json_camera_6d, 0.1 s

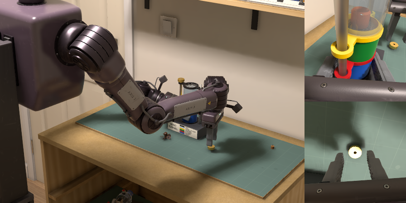R 213 137 1823, -1 92 40, -39 37 -84, 40. L 142 48 1954, 89 42 -17, -34 38 -86, 54. Base. Camera 910, 0 -92 -40
{"right": {"position": [0.213, 0.137, 1.823], "rotation": [0.919, 0.167, -0.357, -0.394, 0.367, -0.843], "gripper": 0.040}, "left": {"position": [0.142, 0.048, 1.954], "rotation": [0.294, -0.827, -0.479, -0.340, 0.378, -0.861], "gripper": 0.054}, "base": [0.000, 0.000, 0.000]}

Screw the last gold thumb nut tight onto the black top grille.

{"right": {"position": [0.213, 0.152, 1.830], "rotation": [0.919, 0.168, -0.357, -0.394, 0.368, -0.842], "gripper": 0.040}, "left": {"position": [0.143, 0.049, 1.954], "rotation": [0.295, -0.828, -0.477, -0.341, 0.375, -0.862], "gripper": 0.045}, "base": [0.000, 0.000, 0.000]}
